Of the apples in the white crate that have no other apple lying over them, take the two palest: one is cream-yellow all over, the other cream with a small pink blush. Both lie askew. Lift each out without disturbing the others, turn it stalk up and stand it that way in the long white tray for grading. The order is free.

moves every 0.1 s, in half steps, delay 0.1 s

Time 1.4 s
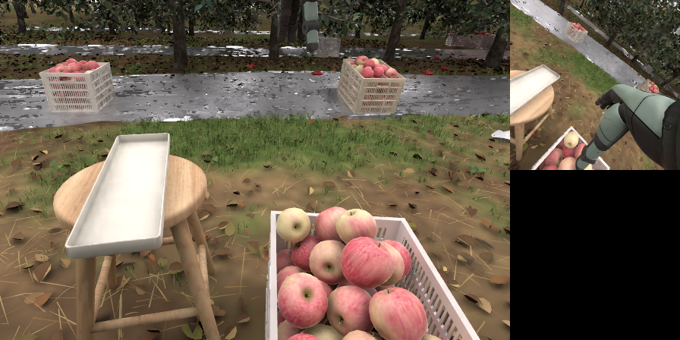C529 R516512367500600500479500598096t515488623i521606624m504606625r487607622e507467325

hold
R501510502500498500500t500501500r500497500
R506528501502496499500t500509502i500495501m500497500
R511554503505490497500t500501500i500499500m500498500r500499500
R515578505510484496500t500500501i500499500m500498500r500499500
R518600510511478495500i500501500m500499500r500500499
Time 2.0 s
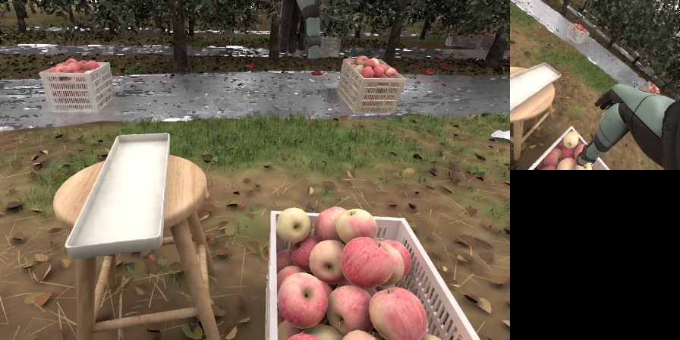C529 R518520367501600502474498597096t515491624i521603625m504604625r488604622e509474324

R522616512513474494500r500499500
R523624514515470493500
R521628515516466492500
R520630516518464491500
R519630519521464492500r500501500
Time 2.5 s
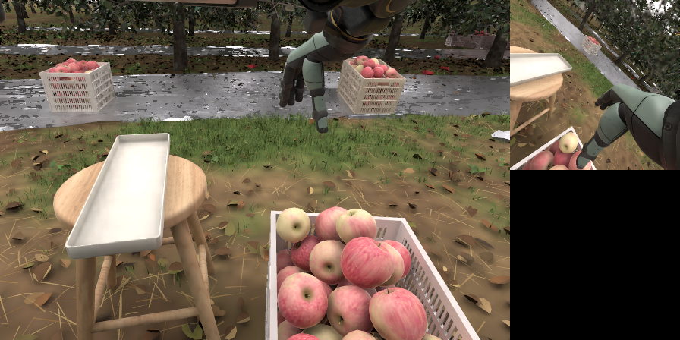C529 R522547371504599514453489587096t515491624i521603625m504604625r488603622e517498326

R518630522521464492500
R516628525519462493500
R515628528518462491500
R512628530518464491500
R510622531516468492500
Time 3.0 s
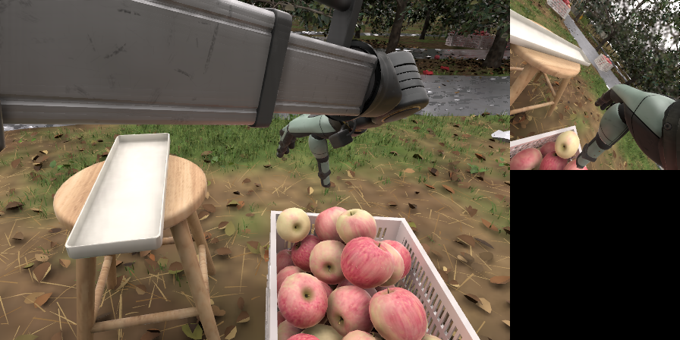C529 R526575377503595530430481569096t515491624i521603625m504604625r488604622e527525330

R509614532515472493500
R506600532511476495500
R505586530510480496500
R503568527507486496500
R501550521505490497500
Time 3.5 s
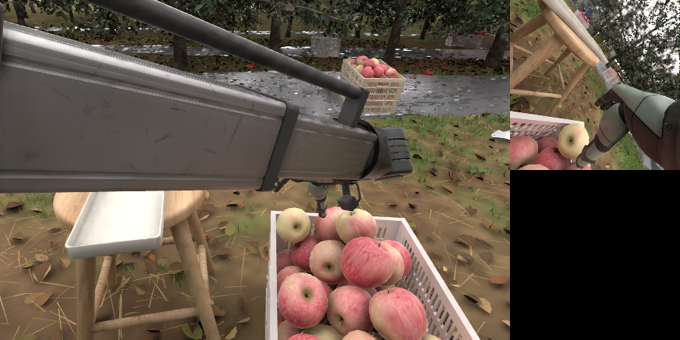C529 R527596384501592539418478553096t515491624i521603625m504604625r488604622e533546338

R500532514
R500516507
R499504503500498500500
R500500500
hold
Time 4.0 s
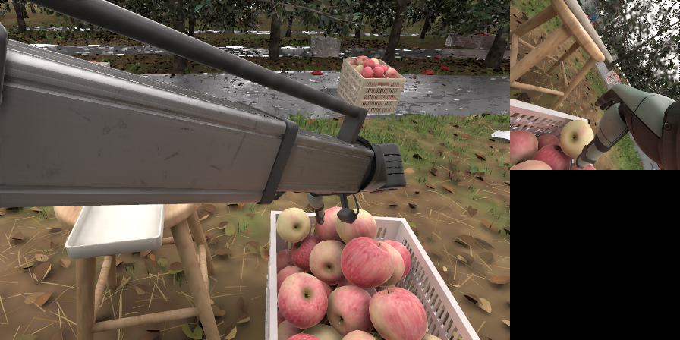C529 R527601385500592540417478550096t515491624i521603625m504604625r488604622e534550340

hold
R499508506
R497526511502502499500
R498546520
R497562525502502496500
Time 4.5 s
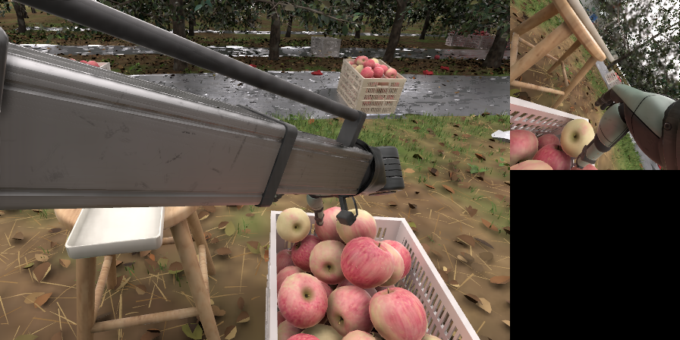C529 R527604387501591541417478551096t515491624i521603625m504604625r488604622e534553341

R498566530
R499562529
R501552523
R502540518
R499526510
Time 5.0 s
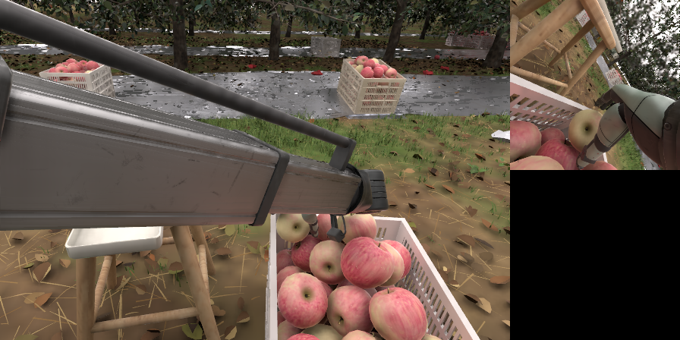C529 R527617392502591541417479551096t515491624i521603625m504604625r488604622e534564346

R499512506
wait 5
R498498501
hold
hold
R500498500t500501500i500499500
Rt500506501i500495500m500496500r500496500
Rt500507501i500494500m500495500r500495500
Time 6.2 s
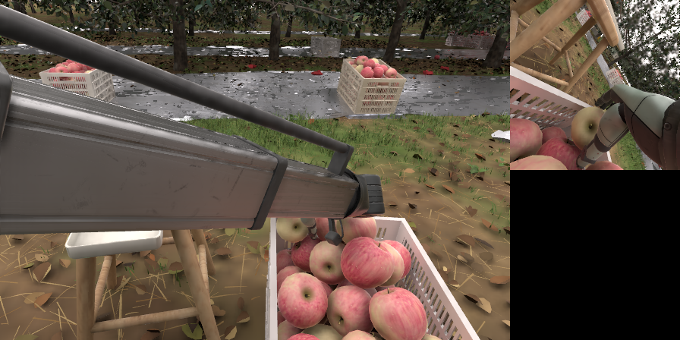C529 R527619393502591541417479551096t515491624i521602625m504603625r488604622e534566346

Rt500506500i500495500m500495500r500495500
Rt500504500i500495500m500495500r500495500
Rt500504500i500495500m500495500r500495500
Rt500505500i500495500m500495500r500495500
Rt500505500i500500501m500495500r500495500
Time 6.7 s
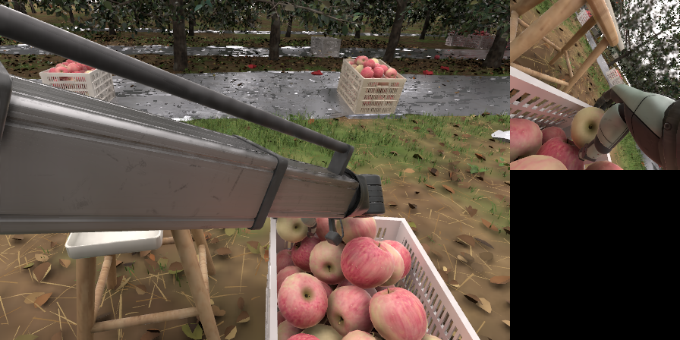C529 R527618393502591541417479551079t515500624i521594625m504595625r488595622e534566346

Rt500501500i500498500m500499500r500494500
Rt500508501i500493501m500498500
Rt500516500i500488500m500495500
Rt500521500i499486501m500493500
hold
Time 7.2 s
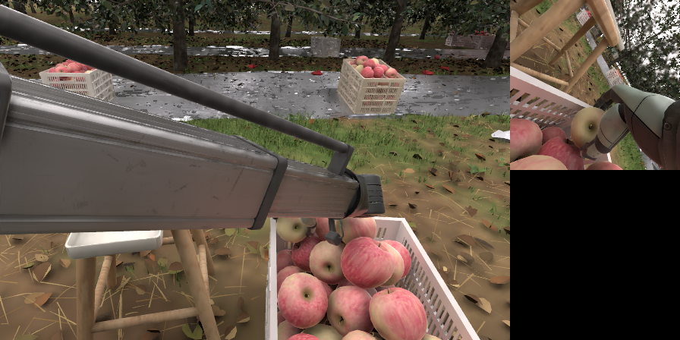C529 R527619393502591541417479551076t515503625i521593625m504595625r488590622e534566346

R500490500t501520500i499486501m500492500r500498500
R500480500i499486500
R500462500
R498446501t500521499
R498434501
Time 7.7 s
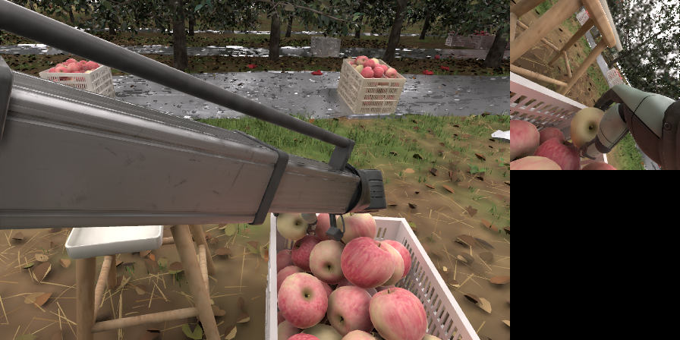C529 R527614393502591541417479551075t516502625i521592625m504593626r488588622e534561346

R498430501
R500438500
R500448500
R500464500
hold
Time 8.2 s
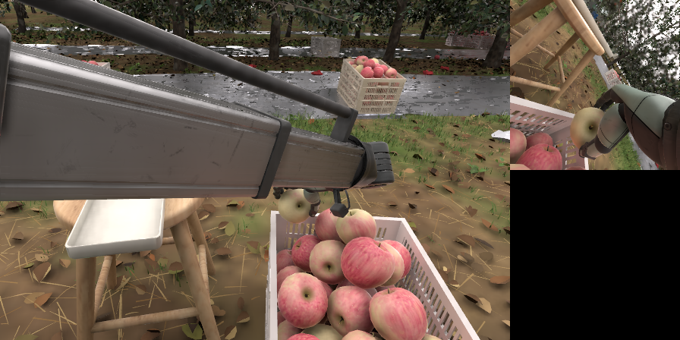C529 R527602393502591541417479551075t516503625i521592625m504593626r488588622e533551346

R500490500
hold
hold
R498494501
R498478501498502501500
R496456500494504502500
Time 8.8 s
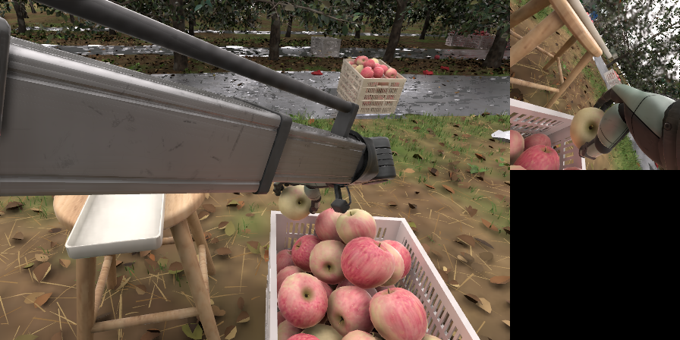C529 R527601393502591541417479551075t516503625i521592625m504593626r488588622e533549346

R489428502487508501500t499521499i500487500
R479406504481512503500
R462386507473518505500
R446380508468520506500
R428384510464522506500
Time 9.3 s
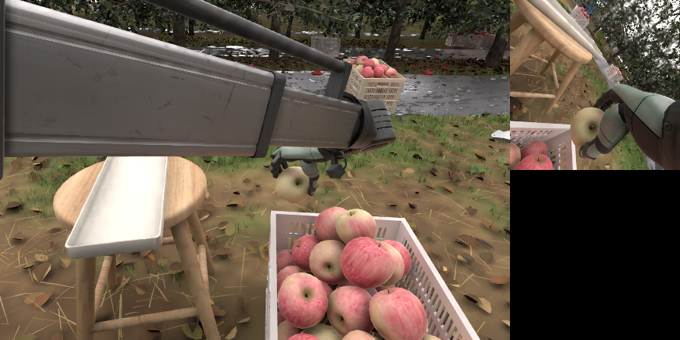C529 R523584393503596528422484560075t515503625i522592625m504593626r488588622e526529350

R412394510462524507500
R400408511460524508500
R391422512460526508500
R387436512460526508500
R383446512460526508500
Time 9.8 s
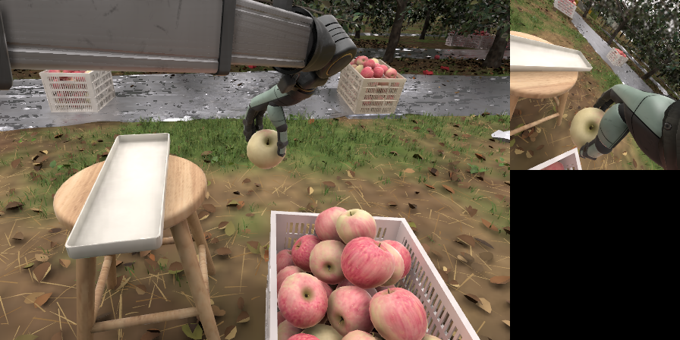C529 R503563394500600499435501576075t515503625i522592625m504593626r488588622e506508358

R381456514460524508500
R376464514460524508500
R374474513460524508500
R371482513460526508500
R368490512462526507500
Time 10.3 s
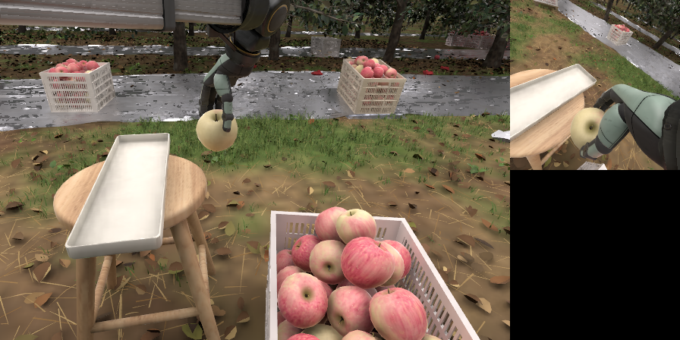C529 R476555396492595470449522583075t514503625i522592625m504594625r488588622e483500369

R368496512462524507500
R373506512467520507500t502521500
R384514511471518506500
R402522510475516506500i499487501r500497500
R420526508480512506500
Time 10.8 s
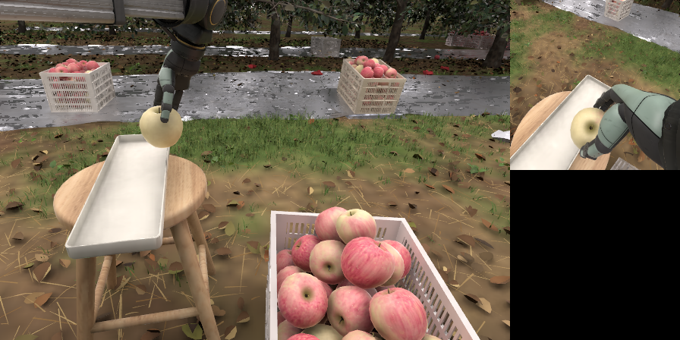C529 R449556397481584449461541582075t515503625i522592625m504594625r488588622e463502378

R444530505486510504500
R464528504492506503500
R482518502
R493508500498502501500
hold
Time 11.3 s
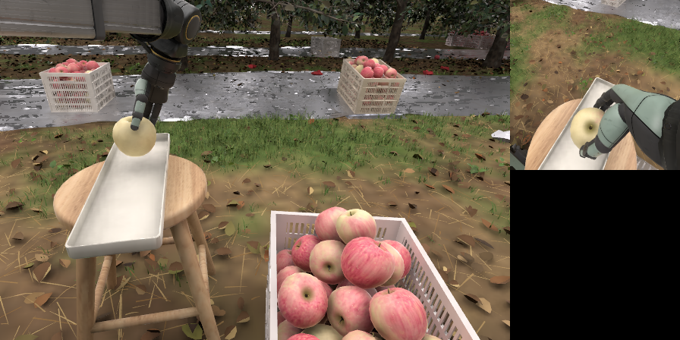C529 R439562398477579443465547581075t515503625i521592626m504594625r487587622e457507381

hold
hold
R499510503501500497500
R496522505502500496500
R495532503
R497530502
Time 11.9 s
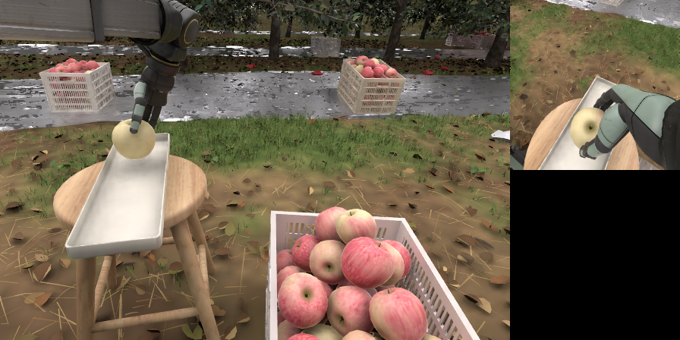C529 R438564398477580444466547581075t515503625i521592626m504594625r487587622e456510381

R498526501
R498518501
R500510500
hold
hold
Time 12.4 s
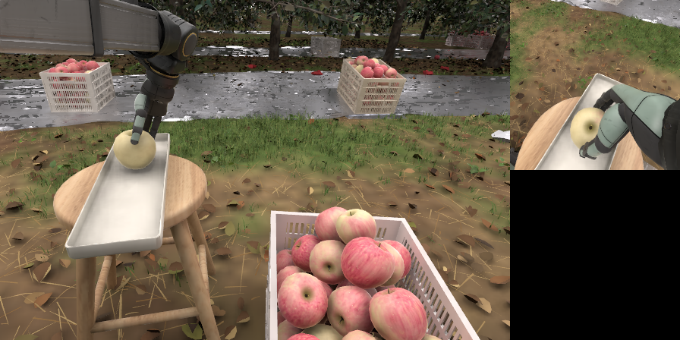C529 R438569398478580444466547581075t515503625i521592626m504594625r487587621e455513381

R500502500t501511500i499493500m501497500r500499500
Rt499500500i500501500m500501500r500501500
Rt499500500
Rt499500500i500501500
Rt499500500i500501500m500501500r500502500
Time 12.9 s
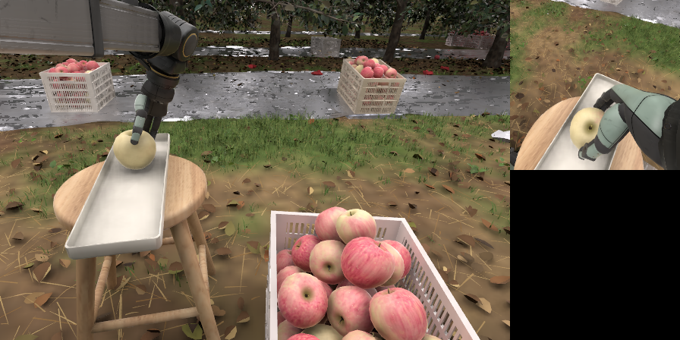C529 R438569398478580444466547581079t516500625i521594626m504594625r487588622e455513381

Ri500501500m500502500r500502500
Rt500496500i500505500m500505500r500506500
Rt500493500i500506500m500505500r500509500
Rt500493500m500504500r500510500
Rt500497500r500508500
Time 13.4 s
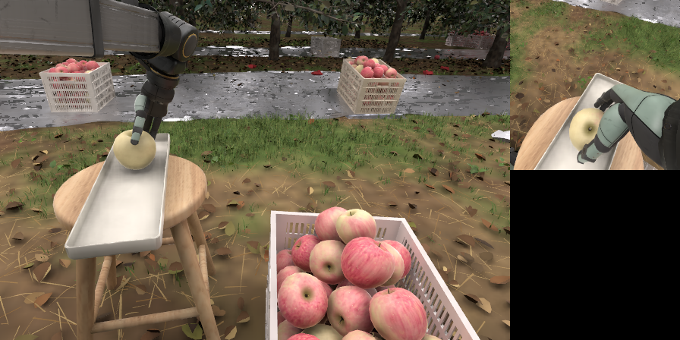C529 R438569398478580444466547581092t515493624i521600625m504600626r487597622e455513381

R502490506
R505478516
R516460525501502497500
R530446533501504494500
R556446526502508492500
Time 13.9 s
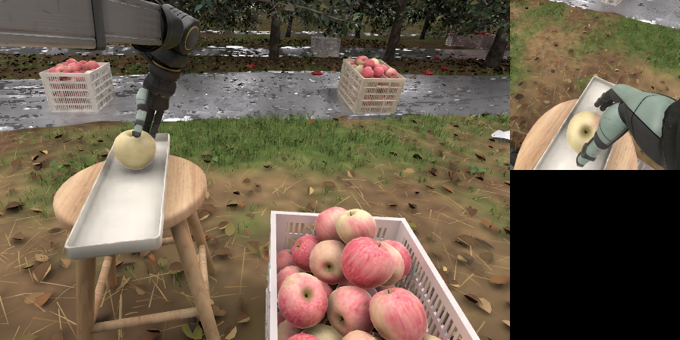C529 R440564402478580445467547582093t515493625i521600626m504600626r487601622e457508384

R587462511504516488500
R613484492504522483500
R624500483506526480500
R626508479507528477500
R627514477507530474500
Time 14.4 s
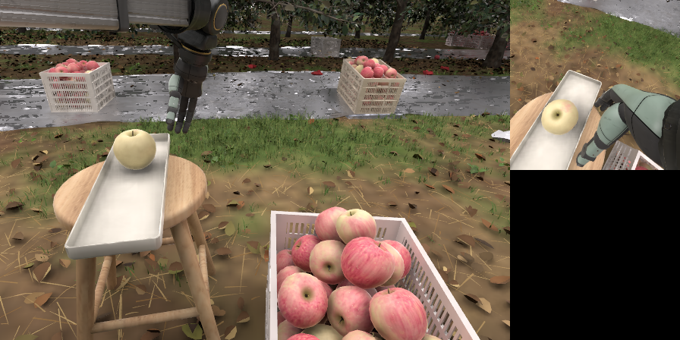C529 R463560401480585451486547587093t515493625i521600626m504600626r487601622e471503379

R627516477506532472500
R626520475508534471500
R623522474508534471500
R622522475508534471500
R619524475508534471500
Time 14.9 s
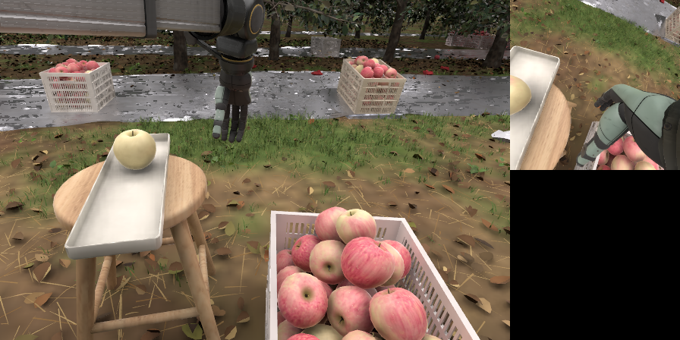C529 R490564397486591460517542589093t515493625i521600626m504600626r487601622e484505369

R619526475508534471500
R618528473509534469500
R618530473509534469500
R618530473507534470500
R621532474508534471500
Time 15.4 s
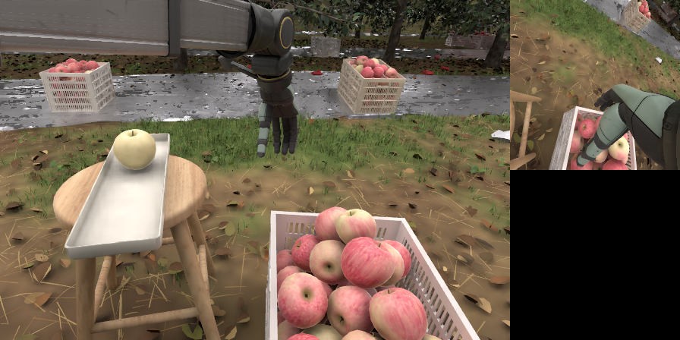C529 R514570392495595468545531584093t515493625i521600626m504600626r487601622e493509363

R619536472508534471500
R618538473509532473500
R613540474507530474500
R604542474505526478500
R591540476504522481500
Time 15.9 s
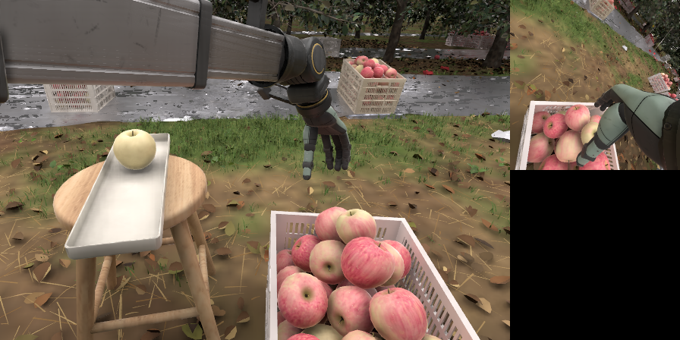C529 R542579386507596473570514570093t515493625i521600626m504600626r487601622e506520358

R574540479504518483500
R558536483504514488500
R539534487502510492500
R522526491501506494500
R511514495
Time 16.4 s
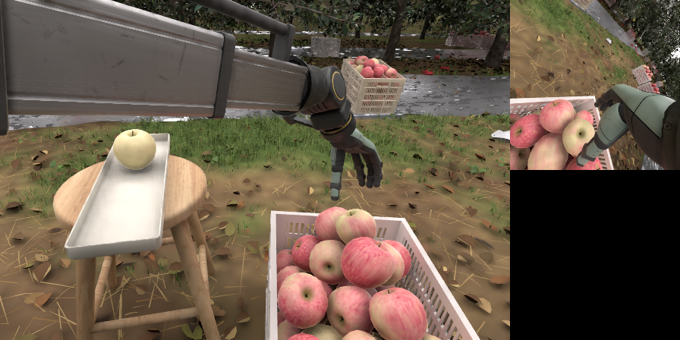C529 R554587382513596474577507563093t515493625i521600626m504600626r487601622e513529357

hold
hold
hold
R501512497499500498500t500498500i500503500m500503500r500502500
R503528493t500495499i500505499m500506500r500505500
R505546490500500496500m500505500
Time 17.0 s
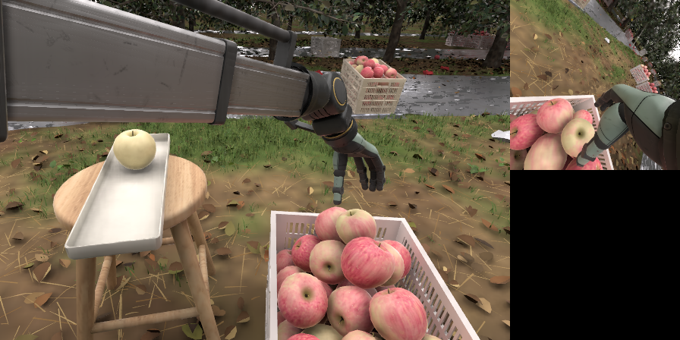C529 R555588381514596474578506563096t515491624i521602625m504602626r487602622e513531356

R506554487500500496500
R507558484500502496500
R508560483
R508554486499500498500
R507546489
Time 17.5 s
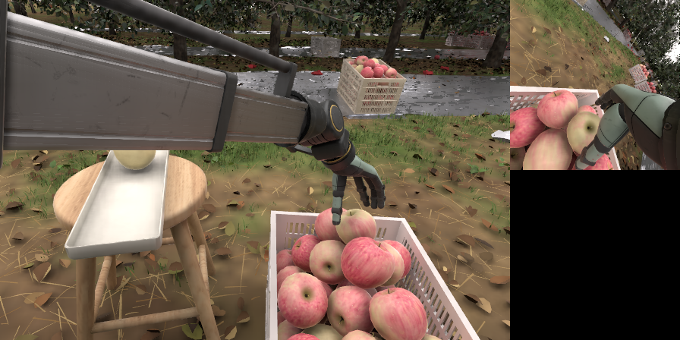C529 R557600378516595474578504562096t516488623i521605624m504606626r487606622e514543354

R505534492
R503524493
R502514496
hold
hold
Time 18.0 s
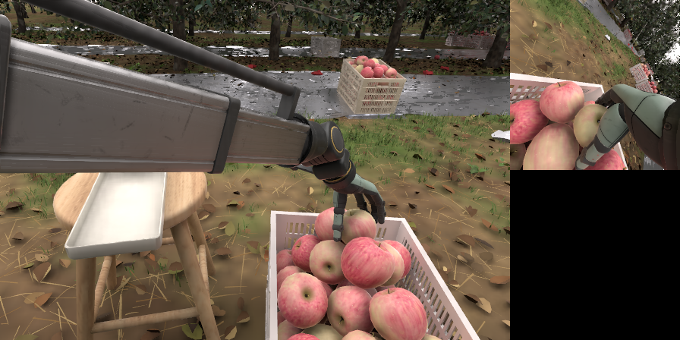C529 R558607377516595474578504562096t516488623i521605624m504606626r487606622e515547353

hold
Rt499507502i500498501m500499500r500499500
Rt499510502i500495501m500496500r500495500
hold
Rt500505500i500495500m500496500r500495500
Rt500503500i500495500m500496500r500495500
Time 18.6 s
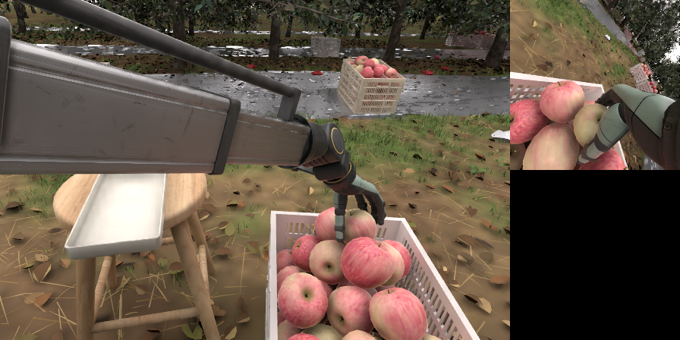C529 R558607377516595474578504562089t515497625i521600625m504602626r487602622e515547353

Ri500495500m500496500r500495500
Rt500504500i500495500m500496500r500495500
Rt500499500i500495500m500495500r500495500
Ri499500500r500495500
Ri500501500m500495500r500495500
Rm500495500r500495500
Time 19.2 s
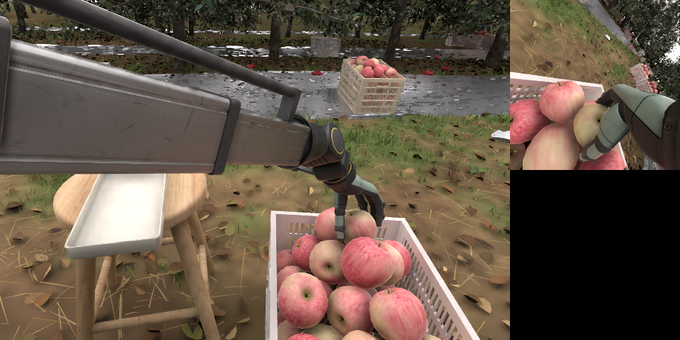C529 R558607377516595474578504562082t515497625i521595625m504595625r487592622e515547353

Rt500502500i500498500m500499500r500498500
Rt500511501i500493501m500498500
Rt501519501i500489501m500496500
R500496500t501521501i500488501m500494500
R500486500i499488500m500493499r500499500
R500474500m500492499
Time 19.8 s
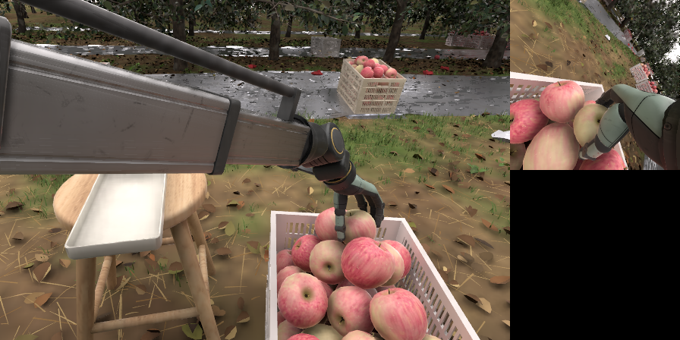C529 R558607377516595474578504562078t515501625i522593626m504594626r487590622e515547353

R498454501i499487500
R498440501t500519500
R498432501
R500432500
R500442500
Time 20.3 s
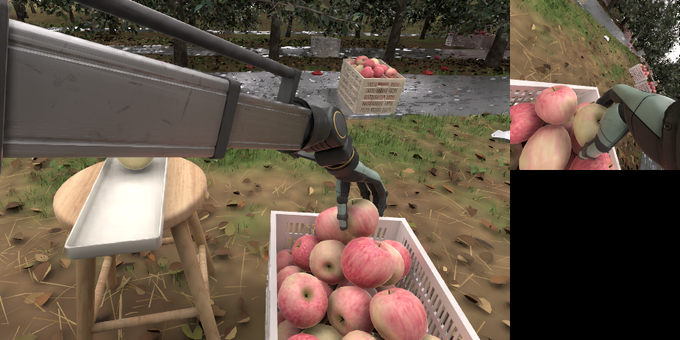C529 R558597377516595474578504562077t516500625i521592625m504593625r487589622e514537352

R500454500
R500470500
hold
Rt499519500i500489501m501494500
hold
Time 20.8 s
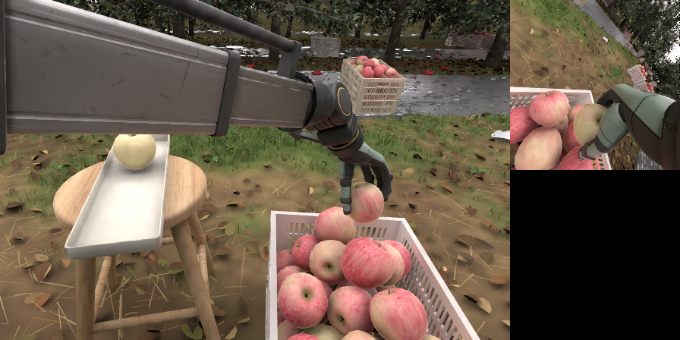C529 R558590377516595474578504562077t516500625i521592625m504593625r487589622e514532352

hold
R483490499501498502500
R463482497501496502500
R437470494502492506500
R419462492503488508500
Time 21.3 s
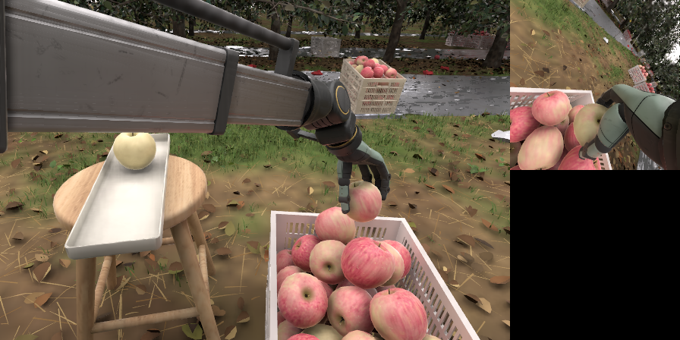C529 R555588376516595474577504563077t515501625i522593625m504594625r487589622e510530351

R401456489503484512500
R387452486504482514500
R380450486503478517500
R378450487505476518500
R378450487505476518500
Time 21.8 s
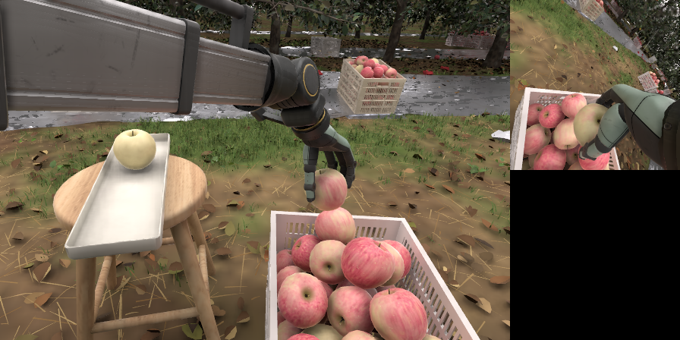C529 R532579374510597478568510573077t515501625i522593626m504594625r487589622e494519342

R377452488506476520500
R377452488506474520500
R378454487506474520500
R378456487506472520500
R378456487507474522500
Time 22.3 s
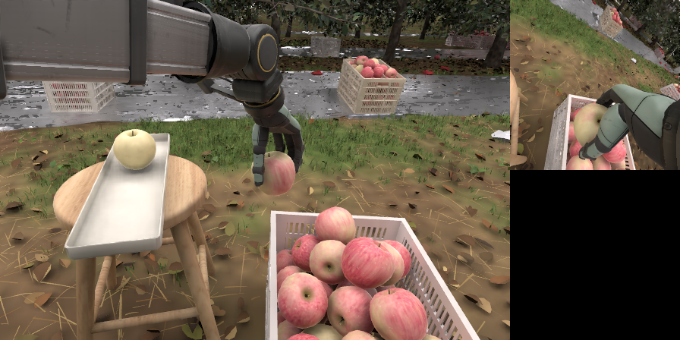C529 R505569371500599483551515585077t515501625i522593626m504594625r487589622e479510333

R376460486505474523500
R374462487505474523500
R374464487506474520500
R374468487506474520500
R374472487505476518500
